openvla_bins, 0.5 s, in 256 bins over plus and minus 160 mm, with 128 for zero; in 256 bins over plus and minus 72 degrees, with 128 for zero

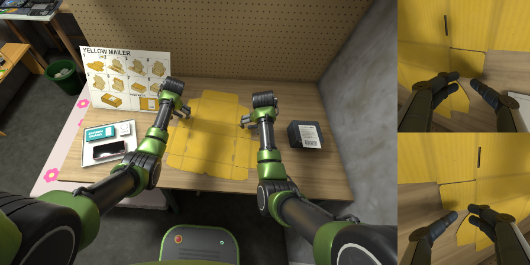R 232 -33 945, -33 28 90, -93 -29 -24, 18, tips 0 -19 146, 12 15 146, -12 15 146. L -74 -86 977, 39 40 83, -90 -3 44, 19, tips 0 20 146, 12 -16 146, -12 -16 146. Base. Camera 829, 0 -52 -86

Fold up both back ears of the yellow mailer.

140 154 127 118 128 128 33 128 128 128 128 128 128 128 128 128 109 149 131 120 124 130 32 128 128 128 128 128 128 128 128 128 128 128 128
